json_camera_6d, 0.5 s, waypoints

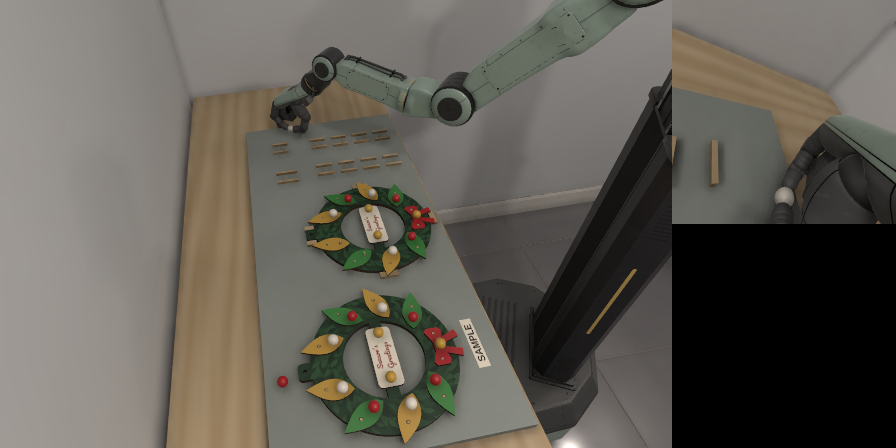R -135 -282 1335, 1 68 73, -89 -33 32, 6, tips 22 37 128, 24 72 130, 8 53 82, -13 49 74. Base. Camera 1636, -3 -69 -72
{"arm": {"position": [-0.135, -0.282, 1.335], "rotation": [-0.455, 0.652, -0.607, -0.891, -0.327, 0.316], "gripper": 0.006, "thumb": [0.022, 0.037, 0.128], "index": [0.024, 0.072, 0.130], "middle": [0.008, 0.053, 0.082], "ring": [-0.013, 0.049, 0.074]}, "base": [0.000, 0.000, 0.000]}

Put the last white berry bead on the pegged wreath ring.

{"arm": {"position": [-0.134, -0.294, 1.315], "rotation": [-0.454, 0.652, -0.607, -0.891, -0.324, 0.318], "gripper": 0.000, "thumb": [0.022, 0.041, 0.127], "index": [0.025, 0.068, 0.129], "middle": [0.008, 0.053, 0.076], "ring": [-0.013, 0.050, 0.068]}, "base": [0.000, 0.000, 0.000]}
